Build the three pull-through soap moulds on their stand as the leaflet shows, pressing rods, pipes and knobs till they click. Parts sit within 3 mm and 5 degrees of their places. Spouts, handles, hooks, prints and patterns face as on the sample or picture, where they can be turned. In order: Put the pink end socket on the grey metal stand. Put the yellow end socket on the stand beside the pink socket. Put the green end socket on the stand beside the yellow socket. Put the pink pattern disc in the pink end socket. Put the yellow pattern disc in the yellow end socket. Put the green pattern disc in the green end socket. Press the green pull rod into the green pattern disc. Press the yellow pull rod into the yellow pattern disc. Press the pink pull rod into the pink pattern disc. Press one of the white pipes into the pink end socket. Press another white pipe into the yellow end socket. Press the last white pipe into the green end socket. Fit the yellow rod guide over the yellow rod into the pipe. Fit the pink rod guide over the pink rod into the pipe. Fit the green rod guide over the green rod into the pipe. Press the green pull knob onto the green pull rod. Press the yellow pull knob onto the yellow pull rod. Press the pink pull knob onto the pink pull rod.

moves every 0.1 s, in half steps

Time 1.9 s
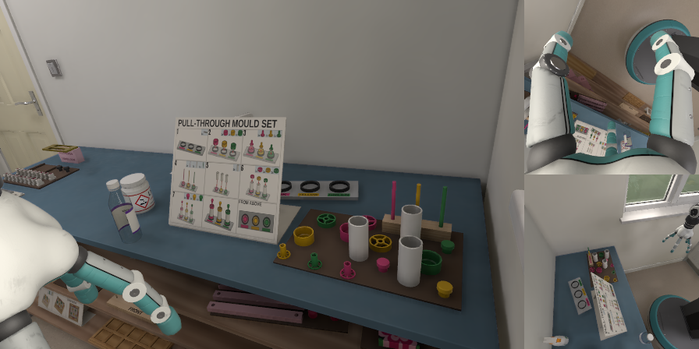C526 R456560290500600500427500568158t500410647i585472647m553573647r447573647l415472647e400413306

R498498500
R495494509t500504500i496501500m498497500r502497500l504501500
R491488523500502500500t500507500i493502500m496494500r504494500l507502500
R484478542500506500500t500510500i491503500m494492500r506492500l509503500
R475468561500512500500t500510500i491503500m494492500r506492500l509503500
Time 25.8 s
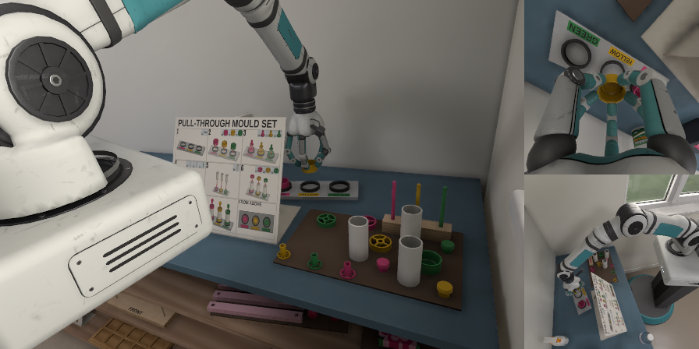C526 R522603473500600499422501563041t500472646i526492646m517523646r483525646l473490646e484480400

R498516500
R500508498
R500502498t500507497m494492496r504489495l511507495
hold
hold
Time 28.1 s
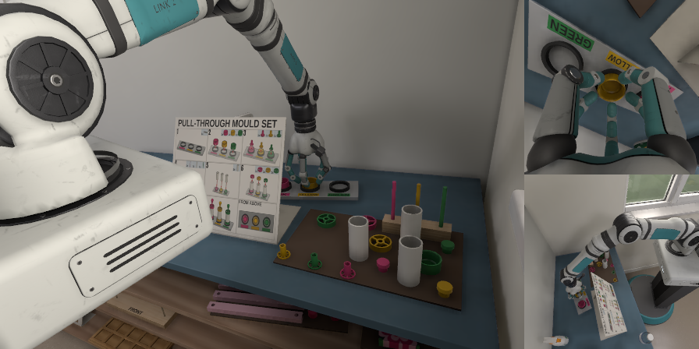C526 R522615473500600500422500563051t500468646i530490646m519527646r480529646l468489646e485489402

R510448473500504502500t500488500i512496500m507509500r493509500l490497500
R520444448500510502500t500488500i512496500m507510500r493509500l489497500
R529448427500516502500t500488500i512496500m507510500r493509500l489497500
R533456414499520504500t500489500i512496500m507510500r493509500l488497500
R536460408497524506500t500489500i512496500m507510500r493510500l488497500
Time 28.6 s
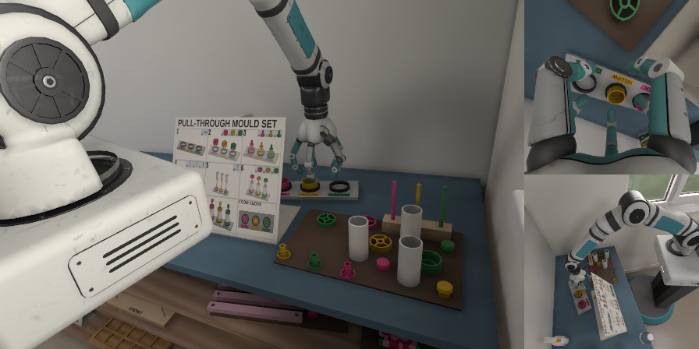C526 R528602456498600500431498573086t500449646i548485646m530541646r470542647l452484647e488472393

R536462406497528506500t500492500r495507500
R536462406497530506500r498503500
R538460406497532506500l498499500
R538460408495534505500
R536460408495534505500
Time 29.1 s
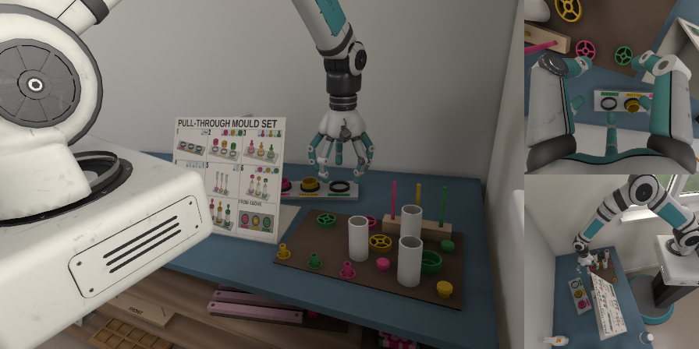C526 R538592431492600499456497590099t500443646i554483646m534547646r466547647l446482647e494458379

R536462408495534505500
R536466406495534505500
R536486406493534505500
R536508406493534505500
R536524406493532505500
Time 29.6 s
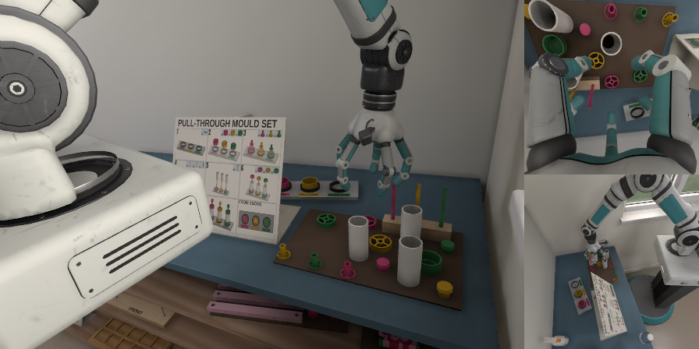C526 R548588405487599498487500599099t500443646i554483646m534547646r466547647l446482647e499452366

R536530406493530505500
R535538410495526503500
R533546414496522501500
R530550421496518501500
R526548435496512501500
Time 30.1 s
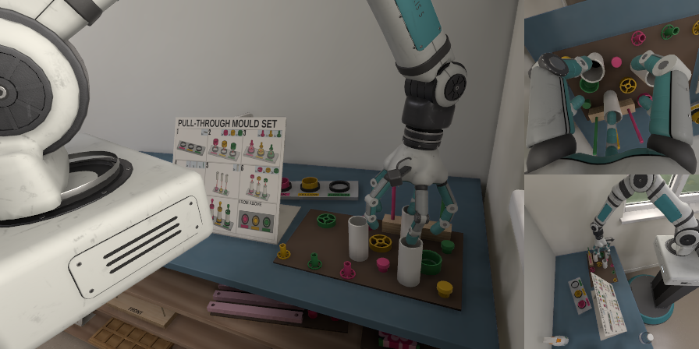C526 R557600383483598497509504599098t500443646i554483646m534547646r467546646l445482647e510458357

R516542458498506500500
R505534480
R499522496500502500500
R496518499
Rr500501501
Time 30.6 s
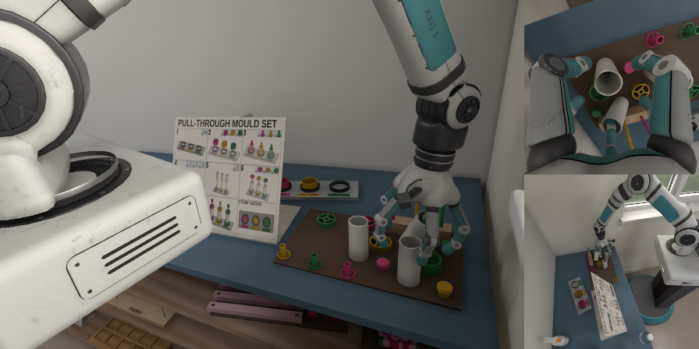C526 R559606379484599499512503599099t500443646i554483646m534547646r465547646l445482647e514462355

R494512499495498503500
hold
hold
R492506501r502498501
hold
R496502501497496504500
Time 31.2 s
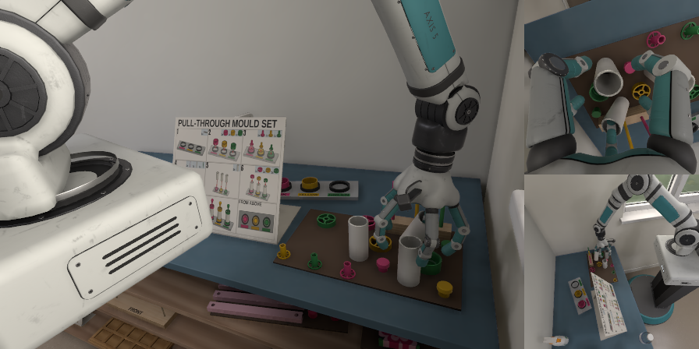C526 R559607379485599499512503599100t500443646i554483646m534547646r465548646l445482647e514462355

R500494502500494502500r503498501
R501492504498490502500
R501494506496486501500
R501494508496484499500
R499494508498482500500r501499500
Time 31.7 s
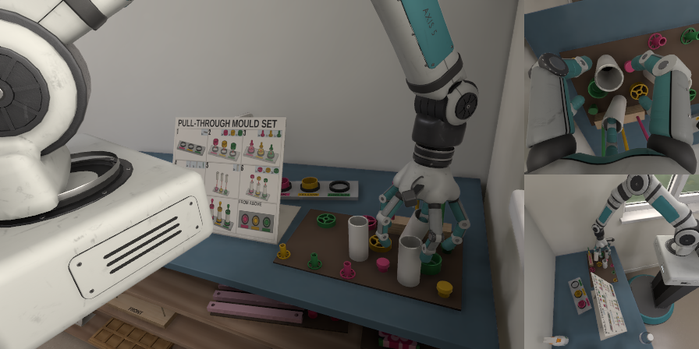C526 R560606380485599497502504600098t500443646i554483646m534547646r467546647l445482647e514462357

R501494508498478500500
R501496510496478499500
R501496510496478499500r500500499
R503494510496478499500r499500499
R503494508496480499500
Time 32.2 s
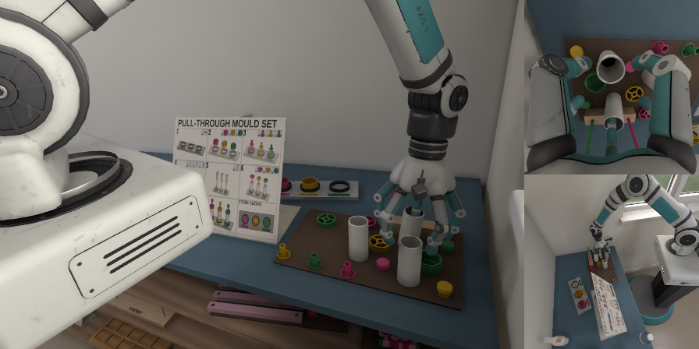C526 R561605383487599491482507598098t500443646i554483646m534547646r467546647l445482647e513463360

R501494508498482500500r499501500
R501496506498486500500
R501496504498490500500
R500498502
hold
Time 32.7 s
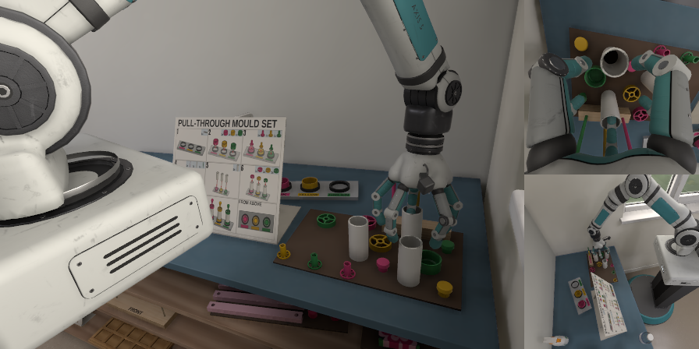C526 R561604384488598487471509595098t500443646i554483646m534547646r467546647l445482647e512463361

R498498500
hold
hold
hold
R502490500
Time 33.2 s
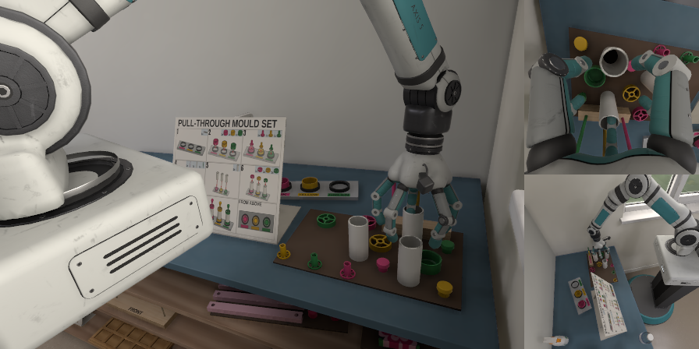C526 R561604384488598487471509595098t500443646i554483646m534547646r467546647l445482647e512463361

R506480501
R508470501
R506464501
R500460498500504500500
R495464493502510500500
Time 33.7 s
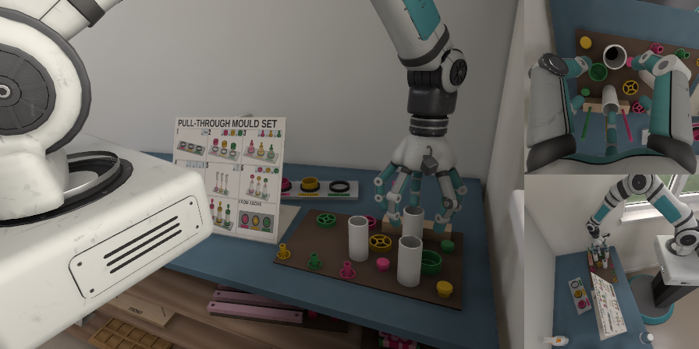C526 R563595385488599488473509596098t500443646i554483646m534547646r467546647l445482647e510459360

R493474491502522500500
R490486488502532500500
R490494488502534500500
R492496489504534501500
R492500489504536503500
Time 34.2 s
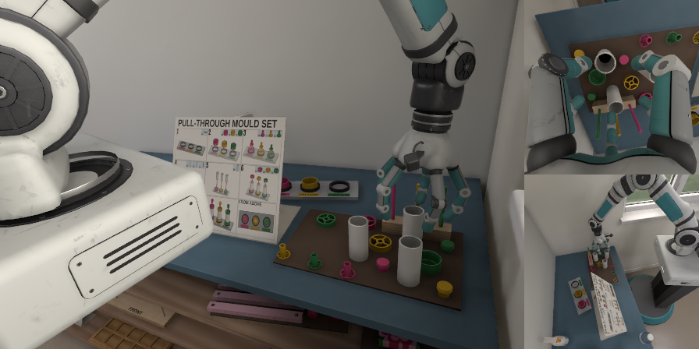C526 R560593382485599494502506600098t500443646i554483646m534547646r467546647l445482647e508455356

R492502489502536502500
R492508489502530502500
R491516491502524502500
R491540493502516502500
R495558495500508500500
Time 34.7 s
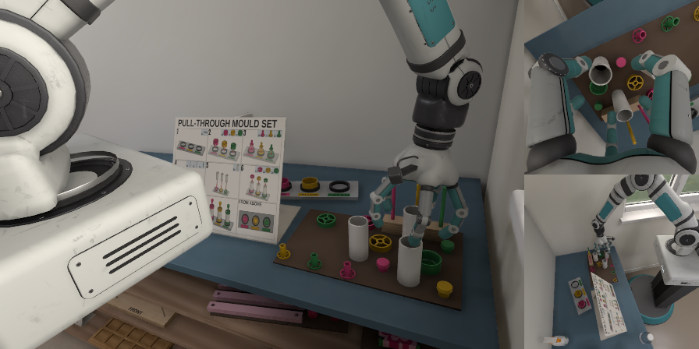C526 R558599380482598499525505597098t500443646i554483646m534547646r467546647l445482647e511457354

R498556498
R500538498
R498522498
R498512500
R498506500
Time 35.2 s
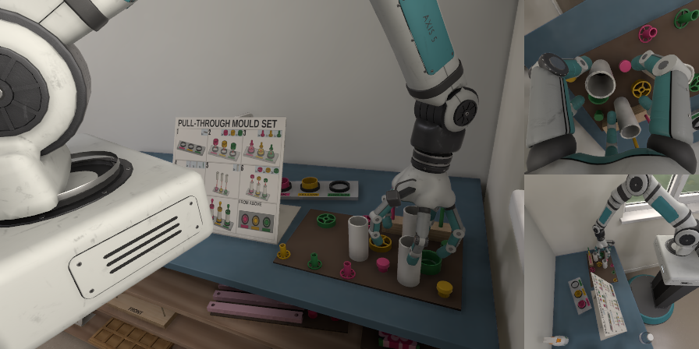C526 R558608380482598499525505597098t500443646i554483646m534547646r467546647l445482647e515463356

hold
hold
R500518498
R500540498
R498544500
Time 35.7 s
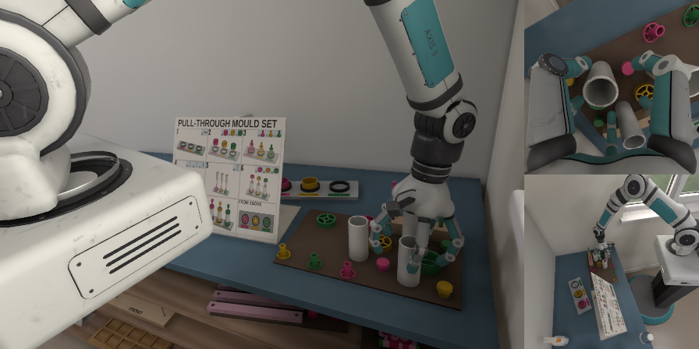C526 R558614380482598499525506597098t500443646i554483646m534547646r467546647l445482647e517467357

R498534500
R498522500
R498512498
hold
hold
R500498500
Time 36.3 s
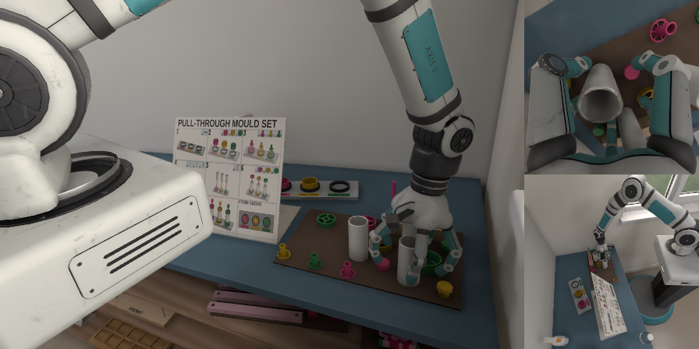C526 R558618380483598499525505597098t500443646i554483646m534547646r467546647l445482647e519471358

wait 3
Rr504494500l507502500
hold
Rr504494500l507502500
hold
Rr502496500l504502500
